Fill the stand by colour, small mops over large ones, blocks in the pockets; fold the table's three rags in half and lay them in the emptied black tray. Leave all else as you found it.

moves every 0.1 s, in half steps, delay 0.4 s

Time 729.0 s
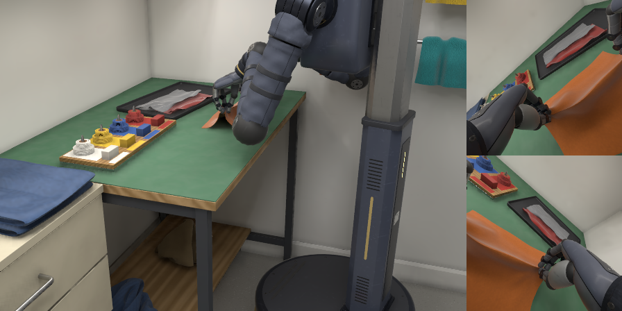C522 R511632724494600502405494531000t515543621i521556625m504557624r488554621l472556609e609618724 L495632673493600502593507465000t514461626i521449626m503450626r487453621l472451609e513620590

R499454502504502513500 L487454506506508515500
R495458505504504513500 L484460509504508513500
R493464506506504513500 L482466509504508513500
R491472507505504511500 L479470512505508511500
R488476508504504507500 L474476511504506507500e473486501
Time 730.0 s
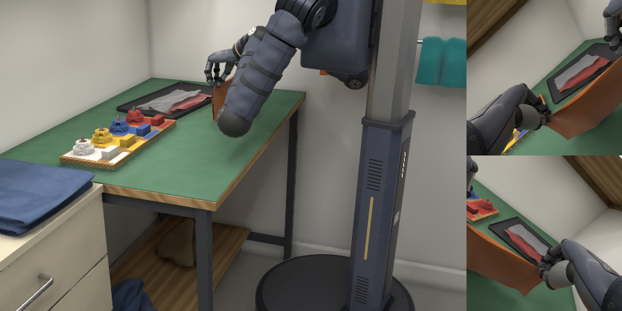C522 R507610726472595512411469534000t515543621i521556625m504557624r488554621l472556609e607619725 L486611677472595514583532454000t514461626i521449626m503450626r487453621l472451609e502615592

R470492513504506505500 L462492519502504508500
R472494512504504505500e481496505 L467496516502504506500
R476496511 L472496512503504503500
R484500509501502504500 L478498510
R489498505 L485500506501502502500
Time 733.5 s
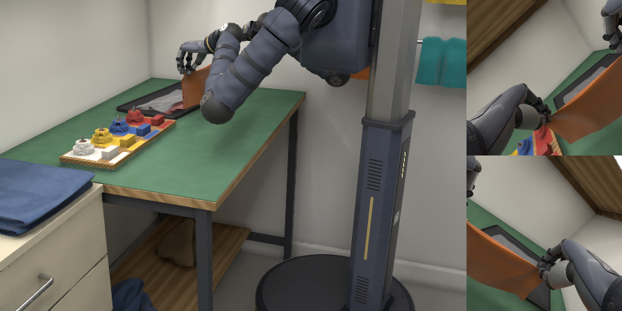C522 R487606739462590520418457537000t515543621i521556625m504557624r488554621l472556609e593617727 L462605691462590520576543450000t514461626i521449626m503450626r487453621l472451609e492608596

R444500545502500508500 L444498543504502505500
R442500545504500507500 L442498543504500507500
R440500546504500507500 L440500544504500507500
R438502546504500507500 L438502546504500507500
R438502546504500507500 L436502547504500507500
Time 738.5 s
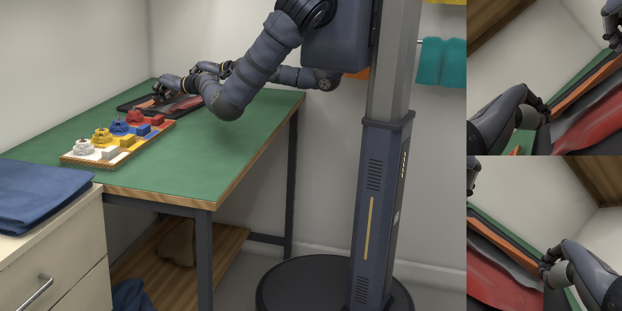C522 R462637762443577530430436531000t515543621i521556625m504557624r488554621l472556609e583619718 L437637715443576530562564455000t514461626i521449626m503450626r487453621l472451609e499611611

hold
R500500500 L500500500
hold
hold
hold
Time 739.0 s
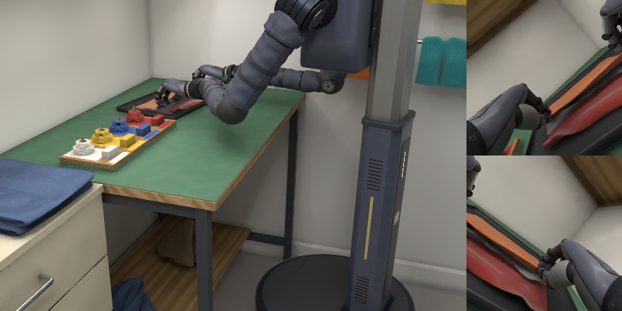C522 R464640761443576530430435531000t515543621i521556625m504557624r488554621l472556609e585620716 L439640713442576530562565455000t514461626i521449626m503450626r487453621l472451609e501612609

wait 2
Lt503481493
R498498501t501506498 L498498501t502486495i500506497m501502498r500498500l500498500
R496496501t501503500i499497499r500501500l500501500 L497496503t501499498i500495500m501494499r500492500l500493500
R496496501t500494502i500503500m500504501r500506500l500506500 L497496503t501499499i500498500m500496500r500493500l500494500
R496496501t500488502i500506500m500506501r500509500l501507500 L497496503t501509499i499489500m500489500r500487500l500488500
R496496501t500488502i500506501m500505501l500507500 L496496501t501506500i500495499m500495500r500495500l500494500
R497496503t500490501i500507501m500505500r500507500l500507500 L496496501t500510500i500490499m500491500r500490500l500492500
R496496501m500504500 L497496503t500503500i500497500m500497500r500497500
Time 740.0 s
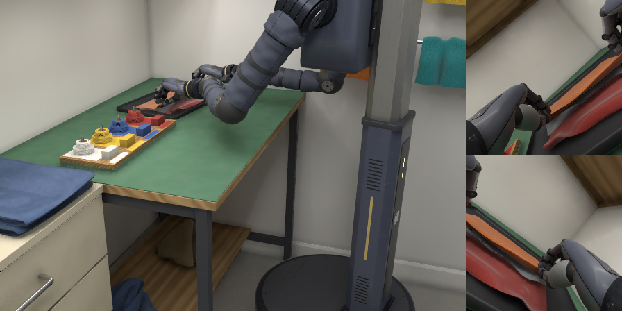C522 R464639761443576530430435531000t515543622i521556625m504557624r488554621l472556609e585620716 L439639714442576530562565455000t514460624i521446626m504447625r487448621l472447609e501612609

R494496502t500494500i500505500m500505500r500505500l500506500 L497494503t500507500i500493500m500493500r500492500l500491500
R494496502t500496500 L497494503t500504500i500497500m500496500r500496500l501494500
R496494501t500495500i500505500m500505500r500505500l500505500 L494496502t500507500i500494500m500493500r500493500l501493500
R498494501 L496496501m500496500
R506496498 L506494498l500497500
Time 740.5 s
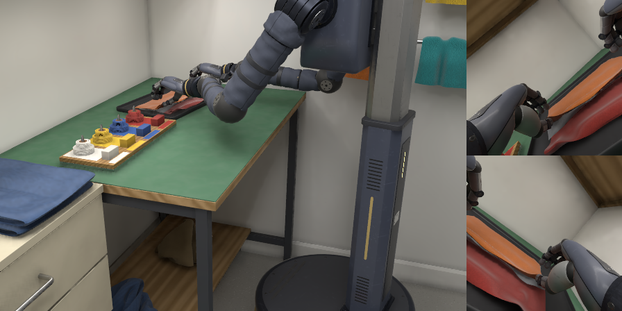C522 R463638762443576530430436531021t515529624i521565625m504565625r488566621l472567609e584620717 L438638715442576530562565455018t515469624i521436625m504437625r487436621l472436609e500612610

R514496492 L515494494
R520494488 L522496490
R523494487 L525496487
R526494489 L525496487
R527494486e531506498 L525494487e505506482
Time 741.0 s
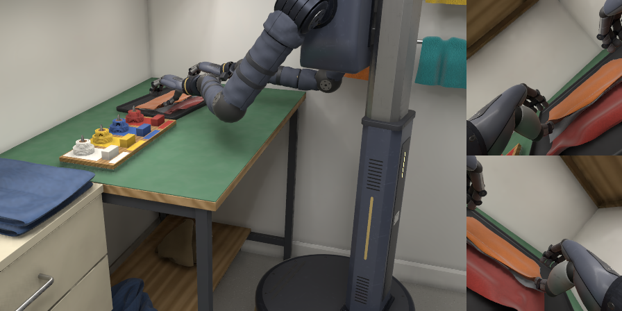C522 R463637762443576530430436531032t515524624i521571625m504571625r488571621l472573609e583620717 L438637715442576530562565455032t515476624i521430625m504430625r487429621l473427609e500611610

R525490487e529506498 L525492487e503506481
R523488487e526504497 L523486487e504506484
R520480490e521502500 L522480490e504504486
R516476491e518500503 L518478491e501502489
R512474492e512500505 L513476494
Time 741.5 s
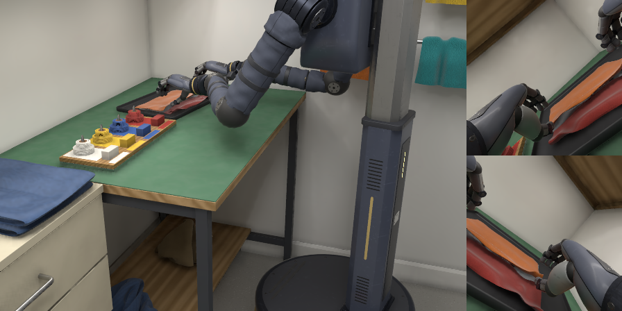C522 R469635758443576530430435531032t515524624i521571625m504571625r488571621l472573609e590621716 L445635711442576530562565455032t515477624i521430625m504430625r487429621l473427609e502614606

R509476495e508498506 L509474495
R505478496e506498507 L505476496
R505480496 L504480499
R503482497 L504484499
R504488499 L504486499
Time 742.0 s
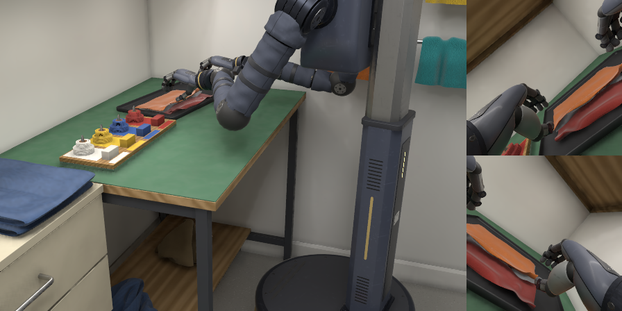C522 R474629755443576530430435531032t515523624i521571625m504571625r488571621l472573609e595622716 L450630709442576530562565455032t515477624i521430625m504430625r487429621l473427609e502615602

hold
R500498500
hold
hold
R495500504499500498500 L504496493t500501500i500499500m500499500r500499500l500499500
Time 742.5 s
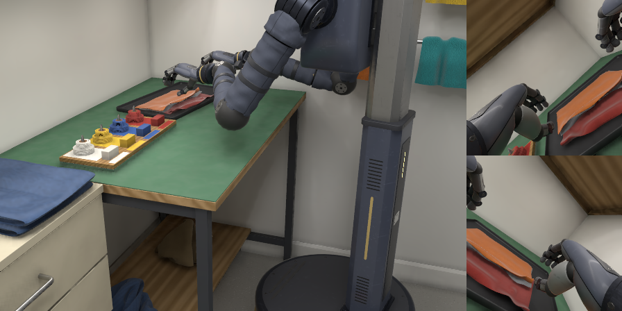C522 R475625755443576530430435531032t515523624i521571625m504571625r488571621l472573609e596621717 L451625708442576530562565455032t515477624i521430625m504430625r487429621l473427609e502614602

R490502507499500496500 L509492487501500498500t500503500i500497500m500497500r500498500l500497500
R483502513498500492500 L512490484501498496500r500498500
R476502517495500491500 L514486482500498494500t500504500i500496500m500496500r500497500l500496500
R471506521495500489500 L517484479498500494500
R469508521494500487500 L518484476498500494500t500504500i500496500m500496500r500496500l500497500
R465508522492500486500 L518484474500498492500m500498500l500498500
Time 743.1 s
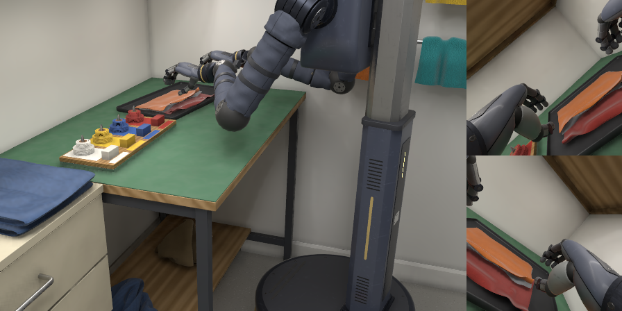C522 R473625756445578529428438532032t515523624i521571625m504571625r488571621l472573609e594620720 L452624706443577530563564456037t515479624i521427625m504427625r487427621l473425609e502615600

R463510523491500484500 L518482474500498492500t500504500i500497500m500497500r500496500l500497500
R465510522492500486500 L520482476498500494500i500498500l500497500e495498483
R467510522493500490500 L520484474500500494500t500504500i500497500m500496500r500497500l500496500
R468510519495500489500 L517484472500498492500i500497500
R469510517495500491500 L517484472498498492500t500503500i500496500m500497500r500497500l500497500
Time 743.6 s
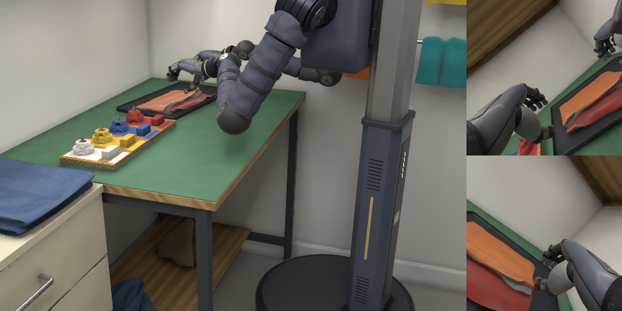C522 R464628762456586524421450535032t515523624i521571625m504571625r488571621l472573609e582615728 L457619699448580529568559456046t515484624i521422625m504423625r487422621l473420609e503615596

R479512514495500491500 L517484472498500492500t500504500i500496500m500497500r500496500l500497500
R488514510498500492500 L517486472498498492500m500497500r500496500l500497500
R493514504499500496500 L517486472496498493500t500505500i500495500m500495500r500495500l501498500
R496516501498500499500 L519488472496498493500i500497500l500497500
R498516501498500499500 L517488470496498493500t501506500i500494500m500494500r500494500l500494499
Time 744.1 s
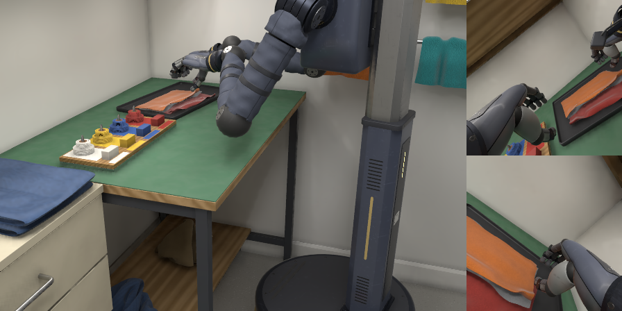C522 R457632767465592519416460538032t515523624i521571625m504571625r488571621l472573609e571609732 L462615692454584528572554456056t515489624i521417625m504418625r487417621l472415609e503615591

R500514500499500498500 L515488471496498493500t501503500i500497500m500497500r500497500l500497499
R505510496 L514488469496498493500t500506500i500494500m500494500r500494500l500495498e496496487
R509508495 L516490468496498493500t500503500i500497500m500497500r500497500l500496499e496496487
R511506495 L516488468496496493500t500507500i500494500m500493500r500493500l499493497e499498490
R511506495 L515490471496496493500t500504500i500497500m500497500r500497500l500496498
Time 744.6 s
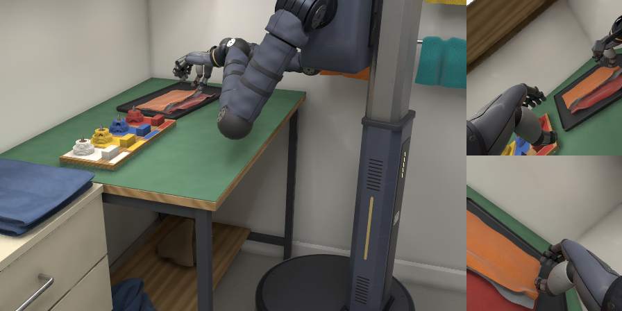C522 R456636768467593517415463538032t515523624i521571625m504571625r488571621l472573609e570608732 L467612685458587525576548456069t515495624i521411626m504411625r487411622l472409609e504615588

R511504495 L513490473495498495500t500506500i500494500m500494500r500494500l500495498
R511502495 L512492476495500495500i500496500r500497500
R509504495 L511492478496498495500t500504500i500496500m500495500r501495500l500497498
R509506495 L509494481498498494500t500503500i500497500m500496500l500497499
R509502495 L508494485t500503500r500497500
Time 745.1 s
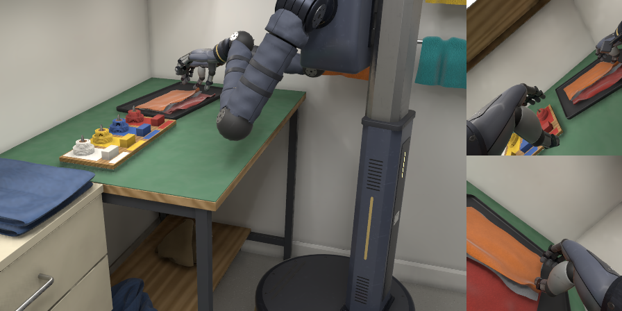C522 R458638767467593517415463538032t515523624i521571625m504571625r488571621l472573609e572609731 L471609676463591521580542456083t515502624i521404626m504404625r487404622l472403606e503615584

R510502497 L506496490498500499500
R508504498 L503498495
R507504496
hold
hold
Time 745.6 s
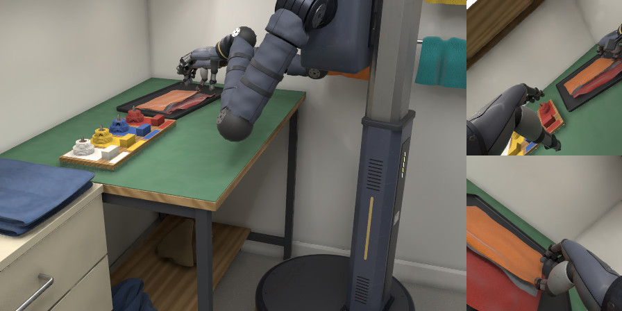C522 R461638765467593517415463538032t515523624i521571625m504571625r488571621l472573609e574611730 L473607671467593518581538456096t515509624i522398625m503398625r488398622l472399604e504615582

hold
R500492500
R500484500t500499500l500501500
R502478499
R501474498t500496500i500504500m500504500r500504500l500504500
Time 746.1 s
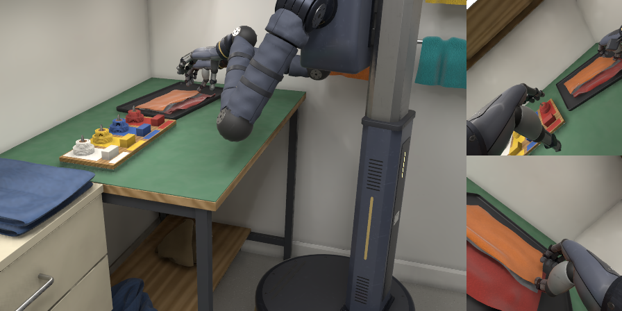C522 R462639765467593517415463538032t515524624i521571625m504571625r488571621l472573609e576612730 L474607670467593518581537456096t515509624i521398625m503398625r487397622l472398604e504615582

R505470495
R510466491t500496500i500504500m500504500r500504500l500504500
R518462484t501494500i500505500m500505500r500505500l500505500
R527458478t501496500i500503500
R532458472t500492500i500507500m500507500r500507500l500507500
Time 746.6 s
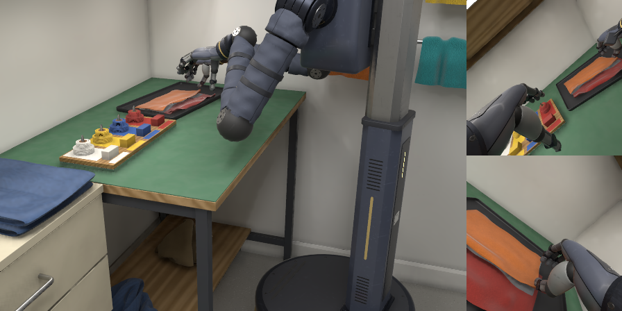C522 R462633764467593517415463538038t514521624i521574625m504574625r488574621l472576609e576611731 L474607671467593518581537456096t515509624i521398625m503398625r487397622l472398604e504615582

R535460469t500496500i500503500m500503500r500503500l500503500
R536460465t500493500i500507500m500507500r500507500l501506500
R540462464t500497500i500503500m500503500r500503500l500502500e525506501
R543462461t500493500i500508500m500507500r500507500l501504500e525506501
R546464458t500497500i500503500m500503500r500503500l500503500e526506497
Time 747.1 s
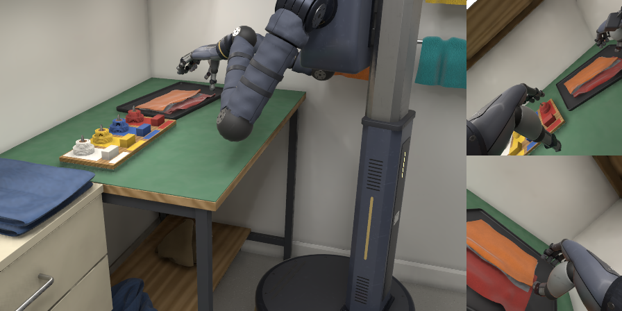C522 R468623759467593517415463538052t515513624i521580626m504581625r488581621l472584609e580612731 L474607671467593518581537456096t515509624i521398625m503398625r487397622l472398604e504615582

R548466457t500492500i500507500m500508500r500508500l500505498e526508495
R552470456t500497500i500503500m500503500r500503500
R552474454t500493500i500507500m500507500r500507500l500507497
R548478457t500496500i500503500m500503500r500503500l500504499
R545484460t500494500i500506500m500506500r500506500l500505498
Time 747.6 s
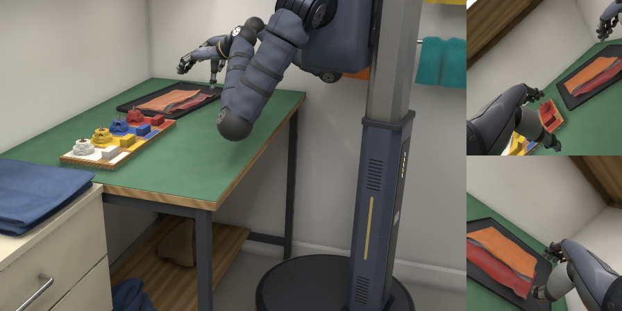C522 R480613748467593517416463538067t515506624i521588626m504588625r487588622l473590609e587614730 L474607671467593518581537456096t515509624i521398625m503398625r487397622l472398604e504615582

R540488464l500502499
R533492470t500496500i500504500m500504500r500504500l500503499
R528496475t500497500i500502500m500503500r500503500
R522498481
R515498487l500502499
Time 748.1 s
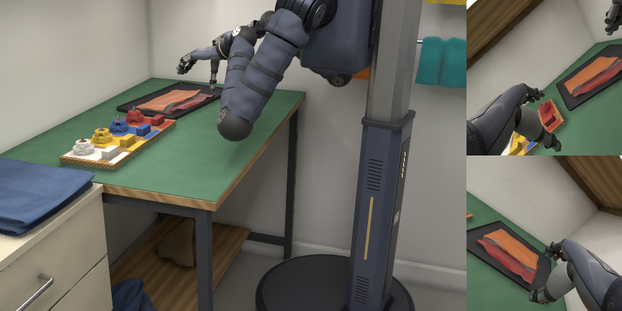C522 R493606737467593517416463538084t515497624i521597626m504596625r487597622l472596606e594617728 L474607671467593518581537456096t515509624i521398625m503398625r487397622l472398604e504615582

R507500494
R501500498
hold
hold
hold
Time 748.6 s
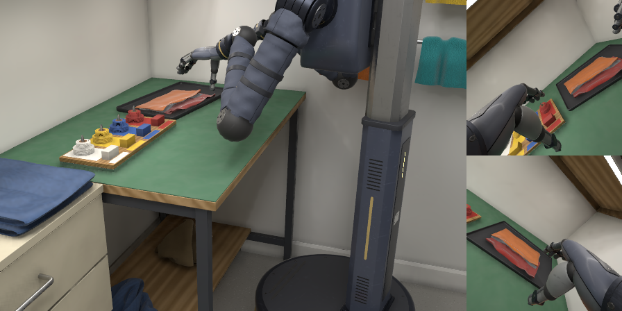C522 R499605731467593517415463538091t515493624i521600626m504600625r487601622l472600604e599619725 L474607671467593518581537456096t515509624i521398625m503398625r487397622l472398604e504615582

hold
hold
hold
hold
hold
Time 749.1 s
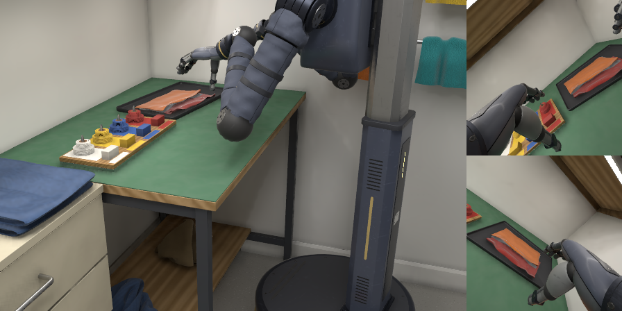C522 R499605731467593517415463538091t515493624i521600626m504600625r487601622l472601604e599619725 L474607671467593518581537456096t515509624i521398625m503398625r487397622l472398604e504615582

hold
hold
hold
hold
hold
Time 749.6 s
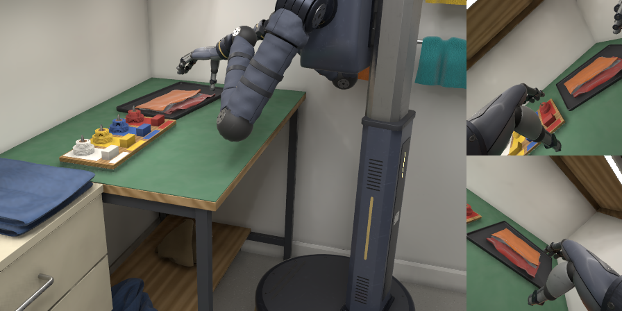C522 R499605731467593517415463538091t515493624i521600626m504600625r487601622l472601604e599619725 L474607671467593518581537456096t515509624i521398625m503398625r487397622l472398604e504615582

done
